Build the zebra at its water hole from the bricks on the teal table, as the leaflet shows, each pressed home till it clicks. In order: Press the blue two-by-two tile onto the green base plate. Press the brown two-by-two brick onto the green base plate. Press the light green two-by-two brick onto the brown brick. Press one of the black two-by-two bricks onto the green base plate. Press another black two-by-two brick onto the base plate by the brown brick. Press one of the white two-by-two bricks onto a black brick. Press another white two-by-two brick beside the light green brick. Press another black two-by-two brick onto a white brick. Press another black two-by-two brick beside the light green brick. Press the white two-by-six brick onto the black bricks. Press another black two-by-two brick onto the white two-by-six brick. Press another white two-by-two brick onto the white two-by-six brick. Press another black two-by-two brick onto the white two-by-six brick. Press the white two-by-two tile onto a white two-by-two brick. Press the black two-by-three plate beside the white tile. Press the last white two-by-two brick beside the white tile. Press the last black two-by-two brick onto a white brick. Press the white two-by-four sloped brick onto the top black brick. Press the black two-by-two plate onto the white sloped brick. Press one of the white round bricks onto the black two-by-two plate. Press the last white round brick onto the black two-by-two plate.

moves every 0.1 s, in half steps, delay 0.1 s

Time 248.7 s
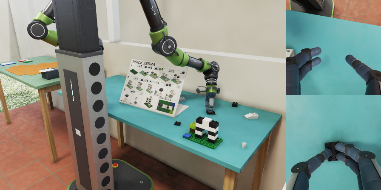C521 R593641554501600500513500599008t500488646i512513646m488513647e525545542 L414609622499600500422500563049t500534645i512467646m488467646e354525576

R500498500
R500494500
R500486500
R499474498
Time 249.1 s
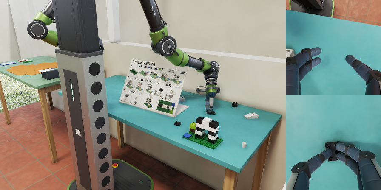C521 R593641554501600500513500599008t500488646i512513647m488513647e525545542 L414609622499600500422500563049t500534645i512467646m488467646e354525576

R497452492500504500500
R494434480500510500500
R487418454501516502500
R482414426503522501500
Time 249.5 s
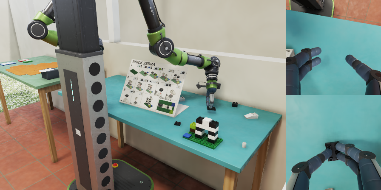C521 R593632553501600500516500599008t500489646i512513647m488514648e521547540 L414609622499600500422500563049t500534645i512467646m488467646e354525576

R476420399503524501500
R474430384502526499500
R470442374500528500500
R470450370500528500500
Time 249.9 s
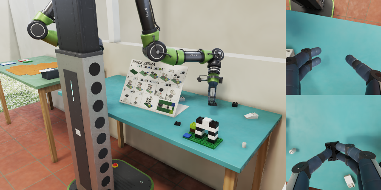C521 R590619536501600502529498596008t500489646i512513647m488514648e512549534 L414609622499600500422500563049t500534645i512467646m488467646e354525576

R469458368500528500500
R469462368500528500500
R469466368500528500500
R468468367500528500500
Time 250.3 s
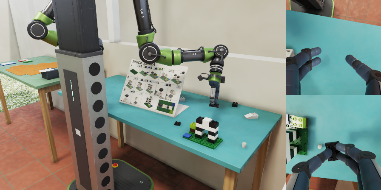C521 R585612517501600502543497590008t500489646i512513647m488514648e506551529 L414609622499600500422500563049t500534645i512467646m488467646e354525576

R469472366500528500500
R469474366500526500500
R471482372498524501500
R474490384497522499500
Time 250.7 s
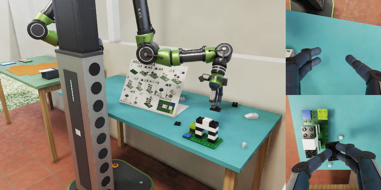C521 R580607494502600504557496582008t500489646i512513647m488514648e505551526 L413609622499600500422500563049t500534645i512467646m488467646e354525576

R480502413497516499500
R486512445497510499500
R495512473
hold
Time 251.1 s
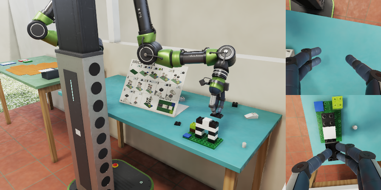C521 R576607477503600503566496575008t500489646i512513647m488514648e507550523 L414609622499600500422500563049t500534645i512467646m488467646e354525576

R499502498500502500500
hold
R500500500500500500500
hold
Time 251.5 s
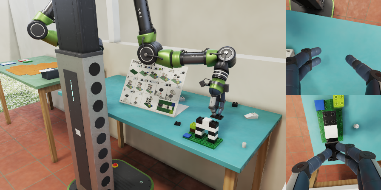C521 R576608476503600503566496575008t500489646i512513647m488514648e507550523 L414609622499600500422500563049t500534645i512467646m488467646e354525576

R498506501499502498500
R495520503498506497500
R495528503
R497530502499504498500
R498524501
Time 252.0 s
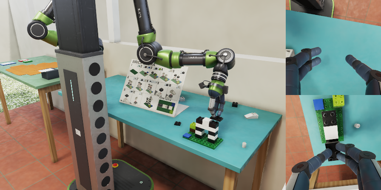C521 R576611476504600502568496573008t500489646i512513647m488514648e507550523 L414609622499600500422500563049t500534645i512467646m488467646e354525576

R500520500
R500514500
hold
hold
